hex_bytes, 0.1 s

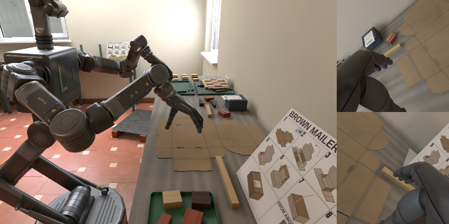R 48 363 714, -4 100 0, 100 4 -1, 96, tips 15 -12 123, 21 106 124, 4 106 125, -13 107 122, -28 104 102. L -53 292 1147, 0 100 0, -100 0 1, 96, tips 15 12 123, 21 -106 124, 4 -106 125, -13 -107 122, -28 -104 102. Base. Camera 1304, -1 39 92, 100 2 0

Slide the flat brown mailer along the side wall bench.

8018968858008008000008008008008008008008008008008008008008008008008027228B2800800800000800800800800800800800800800800800800800800800800800800
